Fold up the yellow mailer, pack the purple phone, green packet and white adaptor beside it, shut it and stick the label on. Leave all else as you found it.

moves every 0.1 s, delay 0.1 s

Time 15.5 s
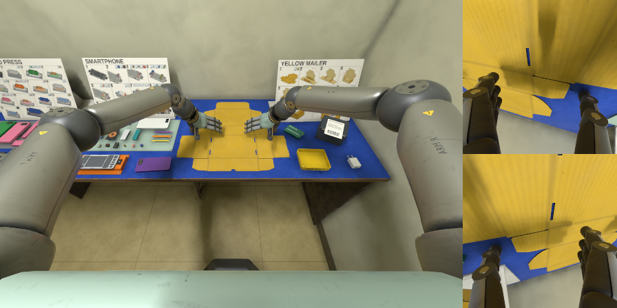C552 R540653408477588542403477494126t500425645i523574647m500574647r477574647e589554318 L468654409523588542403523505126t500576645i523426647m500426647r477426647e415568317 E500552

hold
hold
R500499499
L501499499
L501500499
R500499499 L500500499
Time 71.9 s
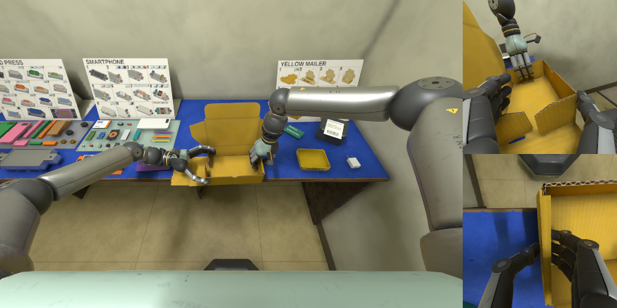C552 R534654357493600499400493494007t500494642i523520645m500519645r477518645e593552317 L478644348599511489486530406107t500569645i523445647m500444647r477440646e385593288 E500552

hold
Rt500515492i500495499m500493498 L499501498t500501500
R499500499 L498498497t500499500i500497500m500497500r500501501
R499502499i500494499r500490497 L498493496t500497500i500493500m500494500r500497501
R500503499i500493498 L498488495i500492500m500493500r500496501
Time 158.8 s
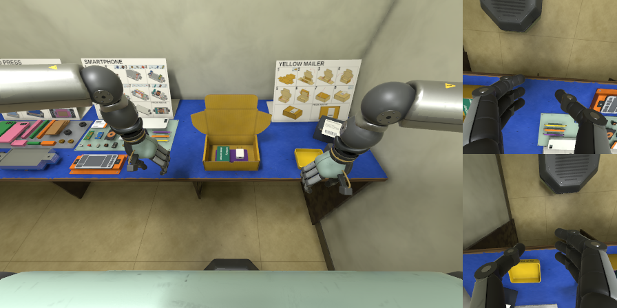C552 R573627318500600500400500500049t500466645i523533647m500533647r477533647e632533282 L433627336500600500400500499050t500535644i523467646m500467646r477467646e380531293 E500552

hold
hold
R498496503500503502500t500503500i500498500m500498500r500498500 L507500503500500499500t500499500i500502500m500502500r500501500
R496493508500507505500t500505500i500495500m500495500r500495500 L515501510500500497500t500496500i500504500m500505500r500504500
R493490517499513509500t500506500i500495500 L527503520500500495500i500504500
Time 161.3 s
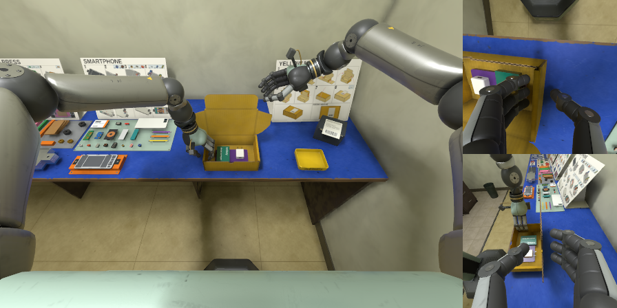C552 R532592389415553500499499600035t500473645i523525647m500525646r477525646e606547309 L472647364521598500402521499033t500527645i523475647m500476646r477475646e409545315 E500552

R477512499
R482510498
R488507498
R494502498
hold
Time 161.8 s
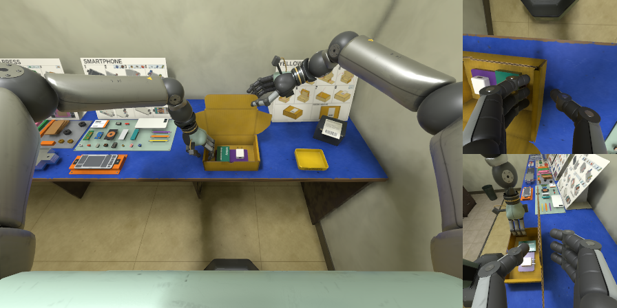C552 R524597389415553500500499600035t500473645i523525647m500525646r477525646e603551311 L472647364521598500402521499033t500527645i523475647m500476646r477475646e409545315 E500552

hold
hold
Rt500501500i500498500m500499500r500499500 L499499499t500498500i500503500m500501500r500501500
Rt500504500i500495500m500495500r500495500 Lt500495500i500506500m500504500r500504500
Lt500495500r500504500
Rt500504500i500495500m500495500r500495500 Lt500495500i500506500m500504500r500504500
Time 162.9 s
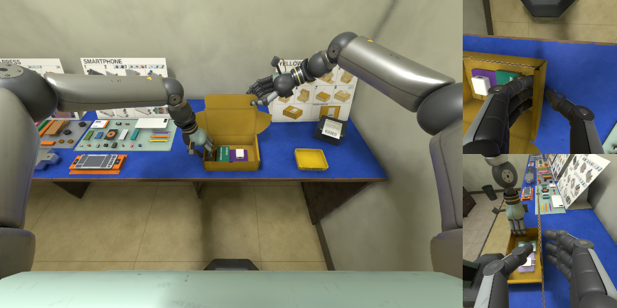C552 R524597389415553500500499600016t500481644i523515647m500515646r477515646e603551311 L472647364521598500402521499015t500517645i523485647m500484647r477484647e409545316 E500552

Rt500504500i500495500m500495500r500495500 Lt500495500i500500499m500506500r500506500
Rt500504500i500495500m500495500r500495500 Lt500495500m500501500r500505500
Rt500504501i500495500m500495500r500495500 Lt500495500r500500499
Rt500504501i500495500m500495500r500495500 Lt500497500r500499499
Rt500504500i500495500m500495500r500495500 Lt500492497i500504499m500507498r500507498
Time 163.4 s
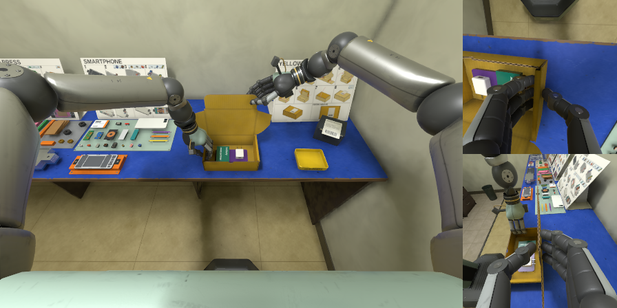C552 R524597389415553500500499600004t500486645i523508647m500508647r477508647e603551311 L472647364521598500402521499008t500511645i523485647m500485647r477486647e409545316 E500552

Rt500505500m500496500r500496500 Lt500485492i500509497m500512496r500513496
Rt500501500i500499500m500499500r500499500 Lt500479488i500512495m500516494r500516494
Rt500509496i500495498m500496498r500496498 Lm500514494
Rt500517491i500491495m500492495r500492495 Li500511496m500514494r500515494
Rt500523487i500488493m500488494r500489494
R500499498501500500500i500488494m500489495
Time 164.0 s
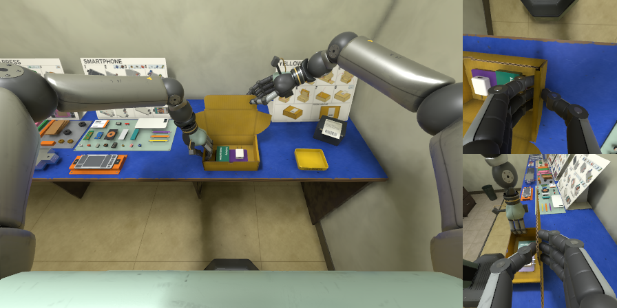C552 R524597389415553500500499600000t500489645i523505646m500505646r477505646e604551311 L472647364521598500402521499004t500509644i523487646m500488647r477488647e409545315 E500552

R500499497504500501500
R501500493512500501500t500521489e519505488
R501500489519500500500e529510481
R501502486527500500500e535516475
R501504486532500500500e534520470
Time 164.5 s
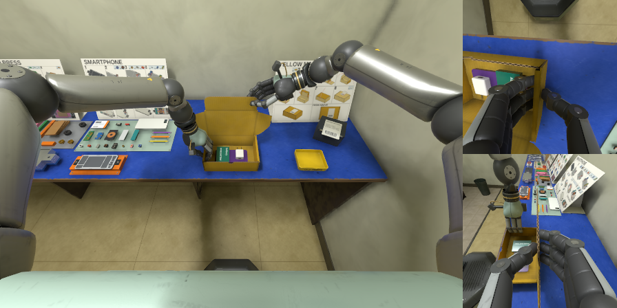C552 R523597387415552511500478598000t500490644i523506647m500505646r477503645e616556303 L472647364521598500402521499004t500509644i523487646m500488647r477488647e409545316 E500552

R501506486534500501500i500485493m500489495r500492497e531519470
R501509486534500501500
R501511487534500500500i500481491r500496498
R501514489535500499500
R501515490534500499500
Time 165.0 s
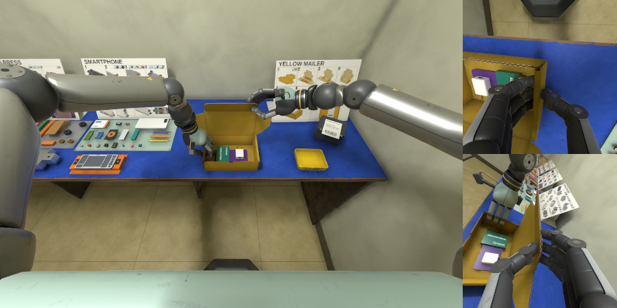C552 R523599381414534539500425566000t500490644i523509648m500505646r477502645e629566288 L472647365521598500402521499004t500509644i523487646m500488647r477488647e409546316 E500552

R501515492533500500500
R501515494532500500500e501521491
R501515495532500500500e497521496
R501515496531500500500e494523499
R501515497530500500500e490525502
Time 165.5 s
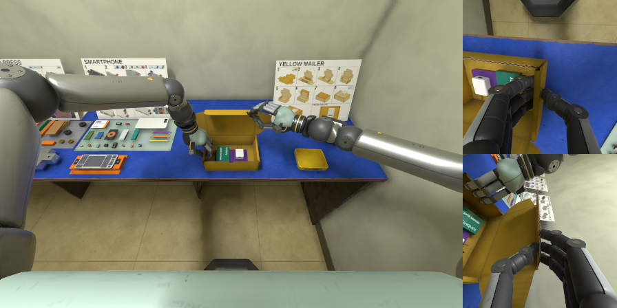C552 R523605377414506551500401513000t500491644i523508647m500506646r477503645e630577283 L472647365521598500402521499004t500509644i523487646m500488647r477488647e409545316 E500552

R501513499528501500500e487524505
R501513500527501500500
R501512501527500499500t500519490m500487494r500493497
R501511502526500499500
R501509502523500500500
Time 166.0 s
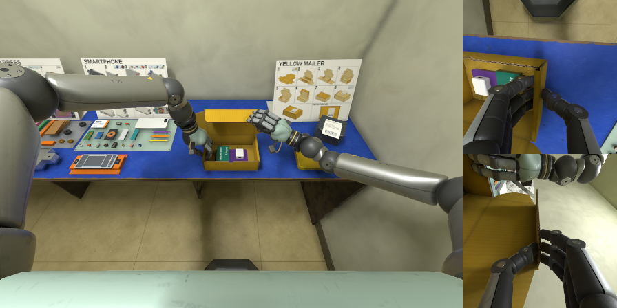C552 R524611377414481548501407464000t500490644i523508647m500505646r477503645e623589285 L472647365521598500402521499004t500509644i523487646m500488647r477488647e409545316 E500552

R501508503522500500500
R501508503521501500500
R501507503521501500500
R501505503517501500500
R501504502513502500500
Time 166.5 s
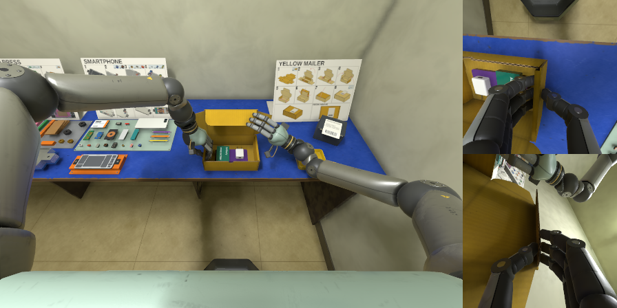C552 R524615379414464537501427431000t500490644i523508647m500505646r477503645e611600289 L472647365521598500402521499004t500509644i523487646m500488647r477488647e409545316 E500552

R501502501508501500500i500481491r500495498
hold
R501499499501501500500
hold
hold
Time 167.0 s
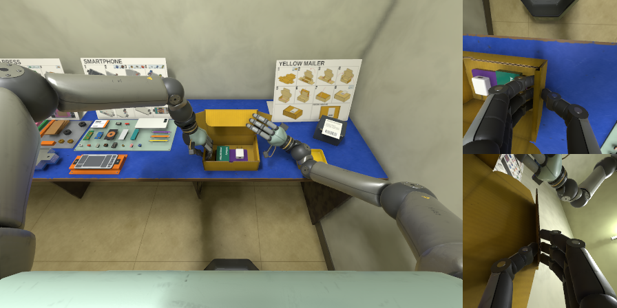C552 R524616379415460535501433425000t500490644i523507647m500505646r477503646e609602289 L472647365521598500402521500004t500509644i523487646m500488647r477488647e409545316 E500552

hold
R501498499498500499500t500510495i500490496m500494497r500497499 Lt500489495i500506498m500507498r500507498
R501497498495500499500t500499500i500499500m500499500r500499500 Lt500501500i500501500m500501500r500501500
R502495497490500499500i500501500m500501500r500501500 L499498499i500499500m500499500r500499500
R503494495485500499500e519482497 L499495499500500499500
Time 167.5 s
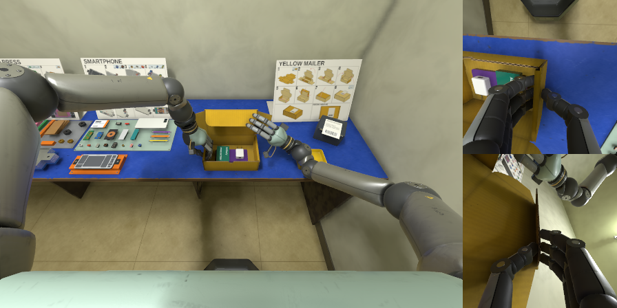C552 R524615379415462537501429429000t500488645i523509648m500506647r477504646e613599288 L472647365521598500402521499006t500511645i523486647m500487647r477487647e409545316 E500552

R504495493483500499500t500500499i500500499m500501499r500502499 L498487498500501495500t500500499i500499499m500499499r500499499
R507495491481500499500t500499500i500499499r500502500 L495478498501503491500t500501499
R512495487480499500500t500495500i500503499m500504499r500505500 L485470501502507487500t500505499i500496499m500496499r500496499e470490483
R519494484479500499500t500491500i500508498m500511499r500512500 L475465504504512485500t500511500i500492500m500492500r500493500
R523494485483500496500t500488500i500512498m500513499r500514500 L470467509507518486500t500513501i500489501m500490500r500490500
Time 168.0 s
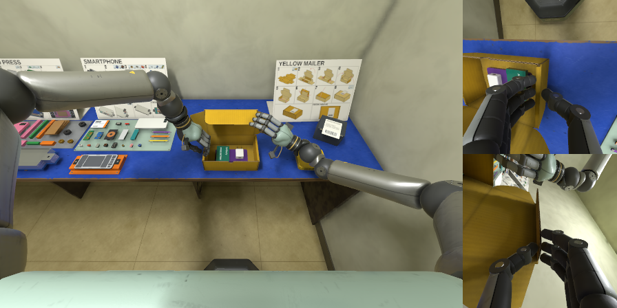C552 R528613374415477547500409458008t500486644i523512647m500512647r477508646e627587281 L468636365535594501407535508012t500514644i523483646m500484646r477484646e396541308 E500552

R523494488488500493500t500488501i500511500m500515500r500514501 L471471512510522489500i500492501m500494500r500493500
R520495494495499488500t500492501m500508501 L479477515511524493500i500497500
R517494500502498482500t500497501m500503501 L486479517513525495500r500499500
R515493505507496479500t500499500i500501500 L491481516514525497500i500501500
R514493506509494478500m500499500 L492481516514524497500t500501500
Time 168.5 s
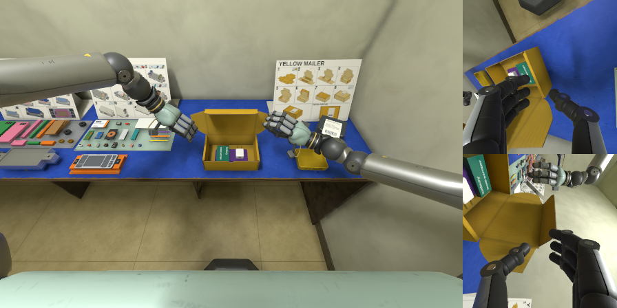C552 R539611372413502549480407468033t500474645i523524647m500525647r477523647e637573274 L456622373550587500426542552031t500525645i523475646m500476646r477476646e392536304 E500552

R514494505509493479500 L492481516514524497500
R514494506508492479500e500476508 L492482516515524497500
R513494506508490479500e498475510 L494483515516524497500
R513493506509489480500e496478512 L495486514516524498500
R512495505508489481500e494479515 L497491513516523498500
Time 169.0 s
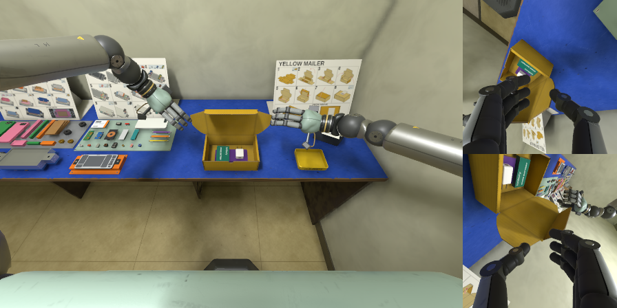C552 R547608375412529538454428449032t500474645i523524647m500524647r477523647e637560277 L453613382554584501460525588032t500525645i523476646m500476646r477476646e397531306 E500552

R512494507508488481500 L500495513516523498500
R511494507508486482500 L502500511516521498500e509505508
R509496507508485483500 L504505508514517499500e506511507
R505497508510485484500 L509511505510512499500e507514508
R500499508511484484500 L514517503505506499500
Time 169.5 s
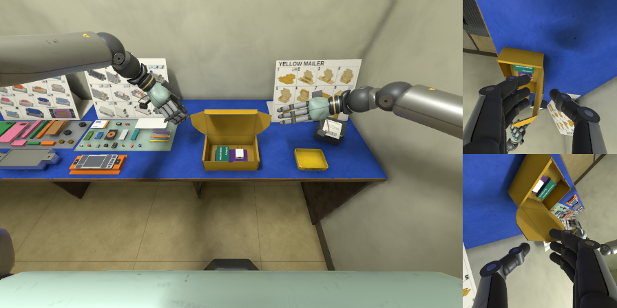C552 R554607379418553523450454427032t500474645i523524647m500524647r477523647e631548287 L454613388557582503497498600032t500525645i523476646m500476646r477476646e400533309 E500552

R497501508512484485500 L515521501502502500500
R495501509513483485500 L515521499
R495502508512482485500 L512517499
R495502508511482486500 L507510499
R495502509511481487500 L503504499
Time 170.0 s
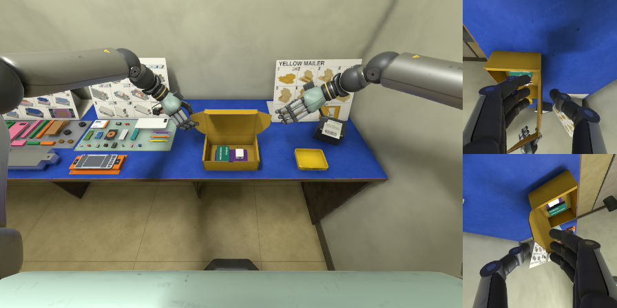C552 R552609383429570513468485406032t500474645i523524647m500524647r477523647e619537298 L461623389557582503501496600032t500525645i523476646m500476646r477476646e403539312 E500552

R495503509510480488500
R494505507508482490500
R492508506507485492500
R488514504504490494500
R485519501502495497500
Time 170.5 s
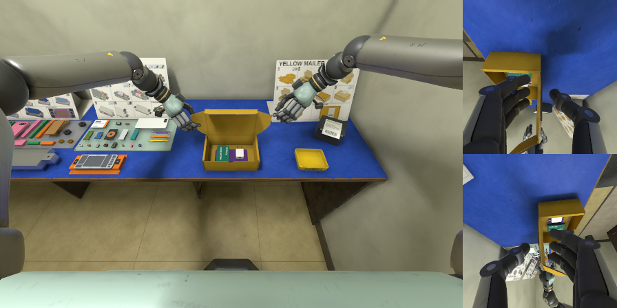C552 R550612388441581503499504400032t500474645i523524647m500524647r477523647e604532308 L462624389557582503501496600032t500525645i523476646m500476646r477476646e403539312 E500552

R484522499
R485521499
R488516499
R492509499
R497504499
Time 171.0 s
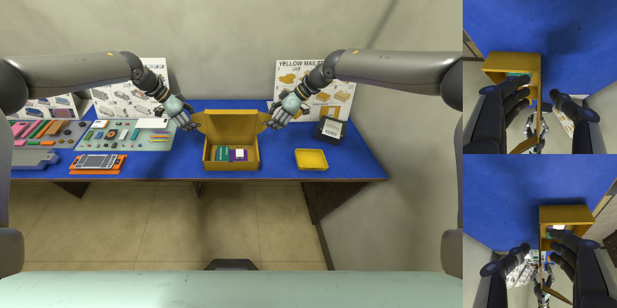C552 R542623388442582502502504400032t500474645i523524647m500524647r477523647e600537311 L462624389557582503500496600032t500525645i523476646m500476646r477476646e403539312 E500552

hold
hold
hold
Rt500504500i500497500m500496500r500497500 Lt500496500i500503500m500503500r500503500
Rt500506500i500495500m500495500r500495500 Lt500495500i500505500m500504500r500505500
Ri500495500m500495500r500495500 Lt500495500m500504500
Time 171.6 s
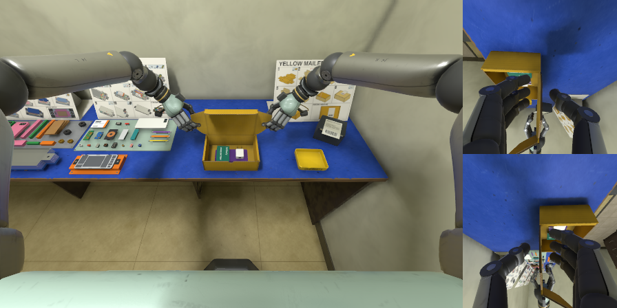C552 R542624389442582502502504400029t500476645i523523647m500523647r477522647e600538311 L462624389557582503500496600029t500524645i523477646m500477646r477477646e403539312 E500552

Rt500506500i500495500m500495500r500495500 Lt500495500i500505500m500504500r500505500
Rt500506500i500495500m500495500r500495500 Lt500495500i500505500m500504500r500505500
Rt500506500i500495500m500495500r500495500 Lt500495500i500505500m500504500r500505500
Rt500506500i500495500m500495500r500495500 Lt500495500i500505500m500504500r500505500
Rt500506500i500495500m500495500r500495500 Lt500495500i500505500m500504500r500505500
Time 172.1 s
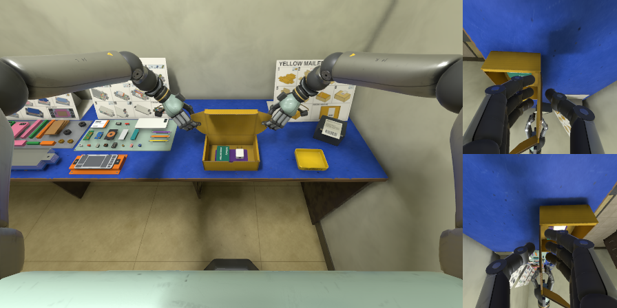C552 R542624389442582502502504400013t500484645i523515647m500515647r477515647e600538311 L462624389557582503501496600016t500517645i523484646m500483646r477485647e403539312 E500552

Rt500506500i500495500m500495500r500495500 Lt500495500i500505500m500504500r500505500
Rt500506500i500495500m500495500r500495500 Lt500495500i500505500m500504500r500505500
Rt500506500i500495500m500494500r500495500 Lt500495500i500505500m500504500r500505500
Ri500495500m500494500r500495500 Lt500495500i500505500m500505500r500505500
Rt500502499i500499499m500499499r500499499 Lt500500499i500505500m500505500r500505500
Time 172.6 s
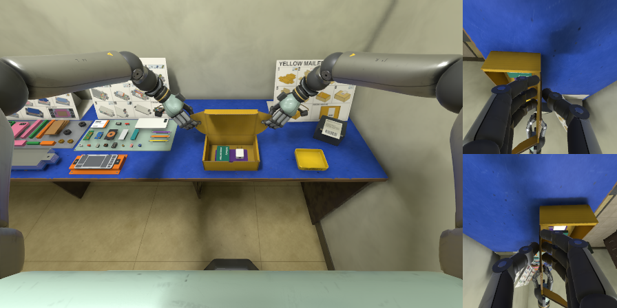C552 R542624389442582502502504400000t500491646i523509647m500509647r477508647e600538311 L462624389557582503500496600004t500511645i523491647m500489646r477492647e403539312 E500552

Rt500510494i500496497m500495497r500495497 Lt500501500i500501500m500505500
Rt500518490i500492496m500491495r500491496 Lm500505500r500500499
Rt500523486i500489495m500488494r500488495 Lt500490496i500504498m500503498r500504498
Rt500522487i500489495r500489495 Lt500481491i500509496m500506496r500508496
Rt500521488m500488495 Li500509496
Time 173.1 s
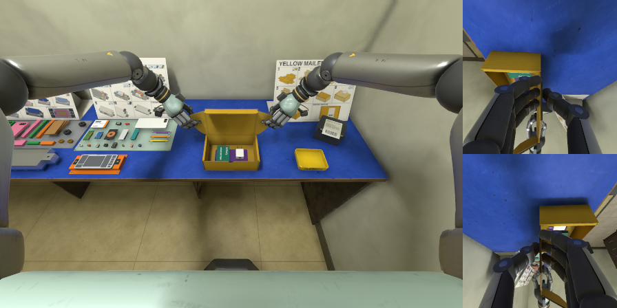C552 R542624389442582502502504400000t500493644i523507646m500508646r477507646e600538311 L462624389557582503501496600000t500510645i523494646m500493646r477494646e403539312 E500552

R499498498500501500500i500490496 L500499498500499499500m500507497
R499498497499504500500 L500499497499496499500
R499498495498509500500 L500498495498491500500r500509496
R498498492498514500500 L501498492497486500500m500508496
R498498490497518501500 L502499490497482499500t500483491i500509496
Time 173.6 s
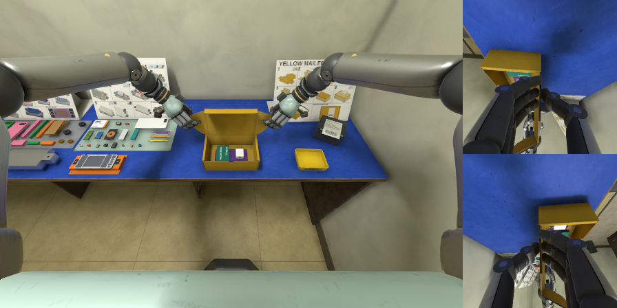C552 R541624387443582506493502400000t500493644i523507646m500508646r477507646e605538309 L462624388557582507491498600000t500508644i523495646m500493646r477494646e399540309 E500552

R497499489496520502500 L503499489497480498500t500481490i500510496m500510496r500511496
R496499489497521502500 L504499489497479498500t500479488i500510495m500510495r500512494
R495499489497521502500 L505500489497479498500
R494500489497521503500 L506500490497480497500r500513494
R494500490497521504500 L506500490497479496500e488506491
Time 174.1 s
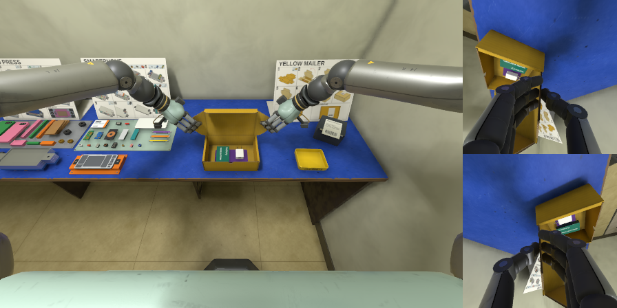C552 R540624383446581522456496410000t500493644i523506646m500508646r477507646e616541302 L463624384554581523455504589000t500508644i523496645m500493646r477494646e388544302 E500552

R493500490498521504500 L507500490498479496500e490504492
R492500491498521504500 L508500491498480496500
R492500491499520504500 L508500491499480496500
R491501492499520505500i500492497m500488494r500487494 L508500492499479496500
R491501493500520505500 L509501493500480495500
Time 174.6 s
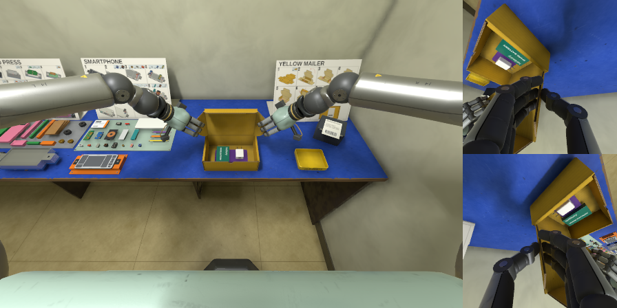C552 R537624379453579540426489434000t500493644i523506645m500508646r477508647e621545298 L466624380547579540425511565000t500508644i523496645m500493646r477493647e383546299 E500552

R491501493500521505500 L510501493501480495500
R491501493501520505500 L509501493502481495500
R490502493502520506500 L510502493502481494500
R491503493504519506500 L509502494504481494500e505507506
R491504493506518506500 L509503493506481494500t500481489i500509496m500511495r500515492e506508507
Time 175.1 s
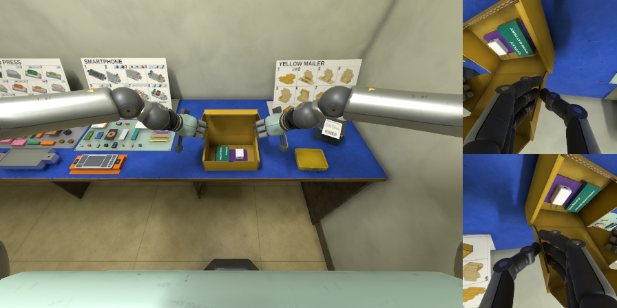C552 R532625376463574557408481465000t500493644i523506646m500508646r477508647e621549299 L471625377537573557408519535000t500508644i523496645m500493646r477493647e383550299 E500552

R492505493509516506500 L508505492509485494500e503512504
R493508492513512505500t500520489m500487494r500485493 L507507491513488494500e499520500
R494509490515508504500 L505508490515492495500e496528494
R497509490515504503500e507529492 L503508490514497497500e494531490
R499510492514501501500e507533489 L501508491514499499500e493533489
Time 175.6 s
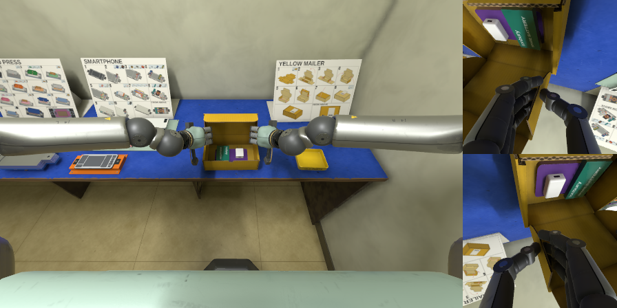C552 R528628373472557578404477482000t500494644i523506646m500508647r477508647e621560298 L475628373528557578404523518000t500507643i523496645m500492646r477493647e382561298 E500552

R501510492514500500500e504534491 L501509492514499499500e497534490
R501510493515500500500e497534495 L500509494514500499500e503534495
R501511494515500500500e491536498 L499509495515500500500t500482491i500508497m500513494e508535497
R502511495515500500500e487539499 L498510495515500500500e512538498
R502510496514500500500e486535499 L498509496514500499500e513534499
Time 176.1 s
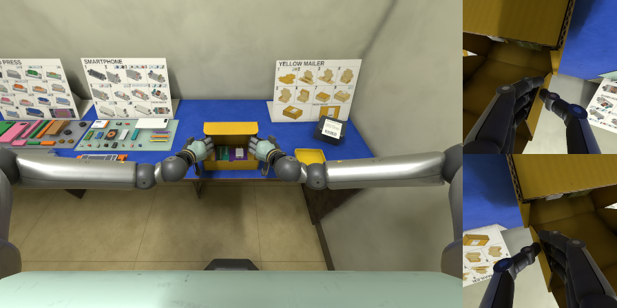C552 R528633369473536589404481478000t500494644i523506646m500508647r477508647e620578296 L475634370527536589404518522000t500507643i523498645m500492646r477493647e384579295 E500552

R502508497512500500500e486527501 L499507497512500500500
R502505498509500500500t500519490i500493497r500484492 L499504498508500500500i500505498r500517492
R501502499
L500499500502499500500
L500499500
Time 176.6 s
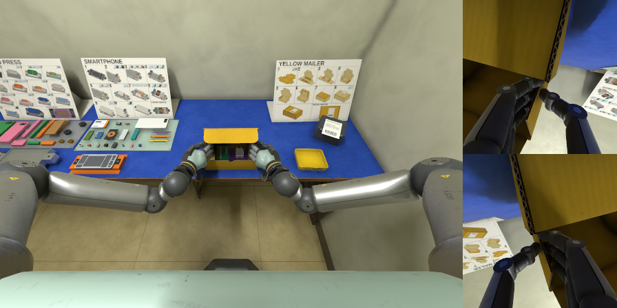C552 R529636368473524593404484476000t500494644i523506646m500509647r477509647e616585296 L474636369527524593404515524000t500507643i523498645m500492646r477492647e387586295 E500552

Lr500518491
hold
Rt500515492i500494498m500489495r500486493
Rt500506497i500498499m500496498r500494497
Rt500499500i500501500m500501500r500501500
hold
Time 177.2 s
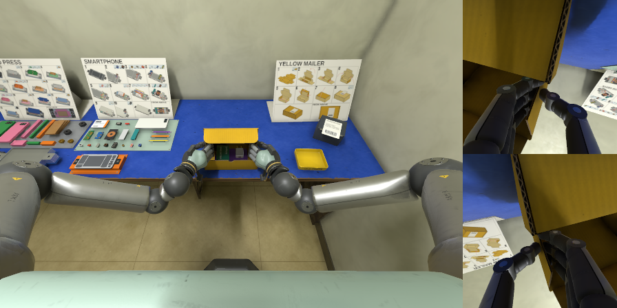C552 R529636368473523593404485476000t500493644i523507646m500510647r477511648e616585296 L474636369527524593404514524000t500507643i523498645m500492646r477492647e388586295 E500552

Rt500499500i500501500
Ri500501500m500501500r500500499
Rt500498500i500503500m500503500r500502500
Rt500493500i500507500m500506500r500506499 Lt500483491i500504498m500514493r500518490
Rt500487500i500510501m500509500r500508499
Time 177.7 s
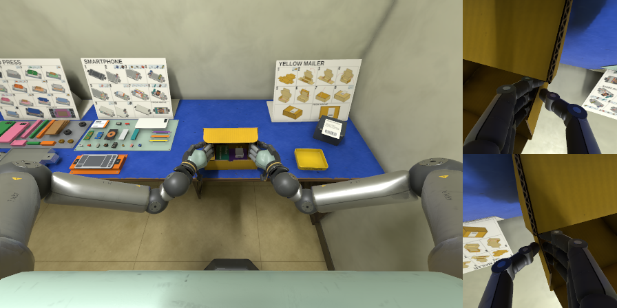C552 R529636368473523593404485476006t500489644i523510646m500513647r477513647e616585296 L474636369527524593404515524000t500507643i523498645m500492646r477493647e387586295 E500552

Rt500483500i500512501m500510500r500509500
Rt500485500i500513501m500511500r500510500
Rt500488500i500513500m500511500r500511500
Rt500490500i500512500m500512500r500511500
Rt500490501i500512500m500512500r500511500
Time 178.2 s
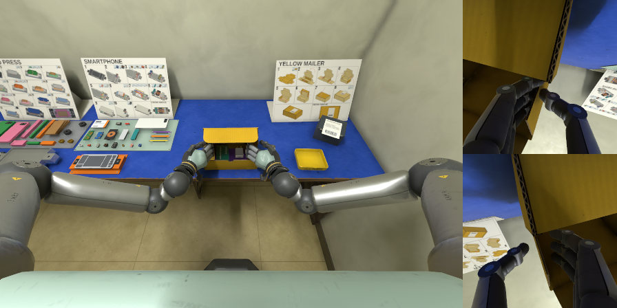C552 R529636368473523593404485476041t500470645i523528647m500529647r477528647e616585296 L474636369527524593404515524000t500507643i523498645m500492646r477493647e387586295 E500552

Rt500492500i500508500m500507500
Rt500495500i500504500
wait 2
Lt500484492i500504499m500515493r500519490
R500499498
R500498495
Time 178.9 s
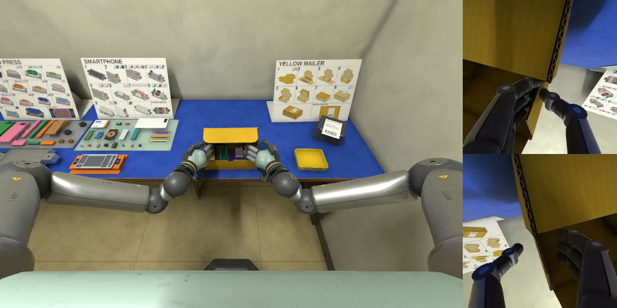C552 R529636368473523593404485476055t500462645i523535647m500535647r477536647e616585296 L474636369527524593404514524000t500507644i523498645m500492646r477493647e387586295 E500552

R500496486
R501494477499500499500
R506489472496498496500e517496485
R512484472493496494500e530481478
R516482481491494493500e535464477
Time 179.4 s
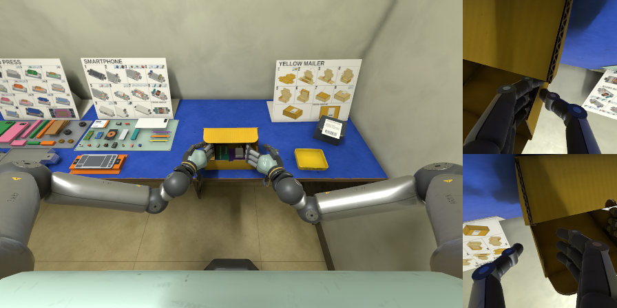C552 R530633358472528592404487474055t500462645i523535647m500535647r477536647e623583289 L474636369527524593404514524000t500507644i523498645m500492646r477493647e388586295 E500552

R517483489490493493500
R517486494490492493500
R518485495490491492500
R520485494489491492500
R520486494489491493500
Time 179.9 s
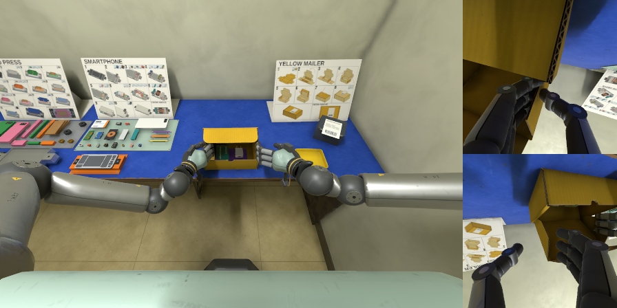C552 R539624353465547581407495463055t500462645i523535647m500535647r477536647e638560275 L474636369527524593404514524000t500507644i523498646m500492646r477493647e387586295 E500552

R517484496488490491500
R512482500488488487500 Li500503498m500515492r500519489
R504480504488486483500
R494480507489484481500e477460536
R487480510490483480500e469458543
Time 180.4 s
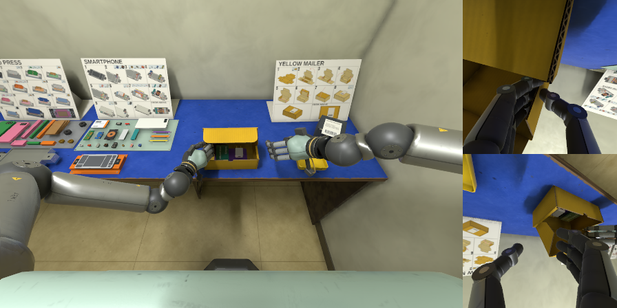C552 R544616352462570560418505443055t500462645i523535647m500535647r477536647e636544278 L474636369526524593404514523000t500507644i523497645m500492646r477493647e387586295 E500552

R484480510490483480500
R483480510490482482500
R483481510490481483500
R479484510490481484500
R474488511490481485500
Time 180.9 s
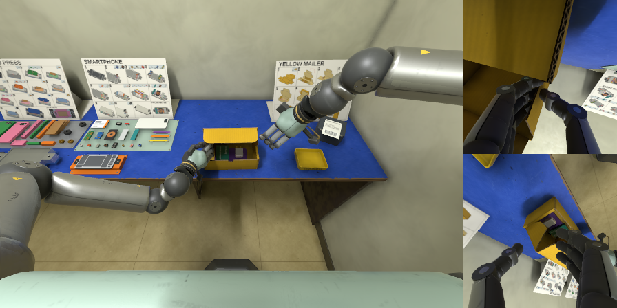C552 R537607357473590534447516417055t500462645i523535647m500535647r477536647e616526297 L474636369526524593404514523000t500507644i523497645m500492646r477493647e387586295 E500552

R468494513489480485500
R462500514489479485500e422479534
R460504514488480485500e413481528
R461504514489481487500
R467503511491484490500 Lt500485493i500503500m500516492r500520489
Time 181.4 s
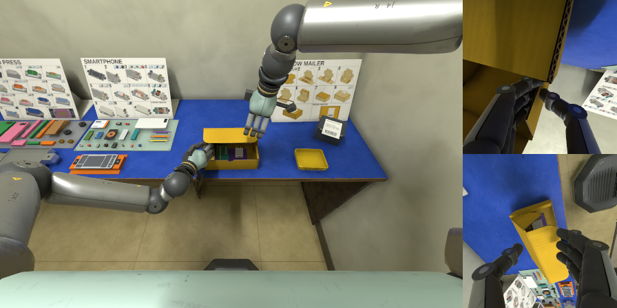C552 R519606365492599506485505401055t500462645i523535647m500535647r477536647e575516313 L474636369526524593404514524000t500507644i523497645m500492646r477493647e388586295 E500552

R478502507493489494500
R489500504496494497500
R496500501
hold
hold
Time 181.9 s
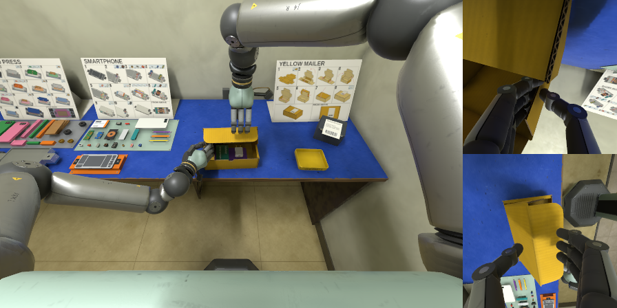C552 R510607368500600496500496400055t500462645i523535647m500535647r477536647e559517315 L474636369526524593404514523000t500507644i523497646m500492646r477493647e388586295 E500552

hold
hold
hold
R502499498
hold
hold
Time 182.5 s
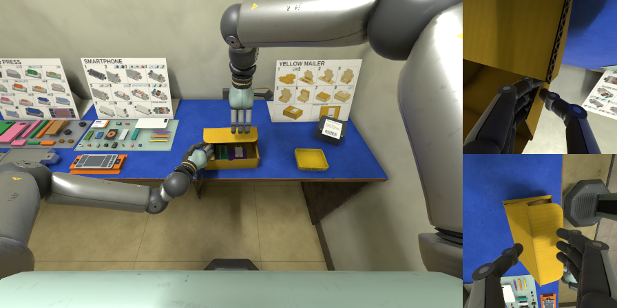C552 R511607367500600497500497400055t500462645i523535647m500535647r477536647e560517315 L474636369526524593404514523000t500507644i523497646m500492646r477494647e388586295 E500552

hold
R501503500499499500500
R500507501497498500500
R499512501495498500500
R499515502494498500500
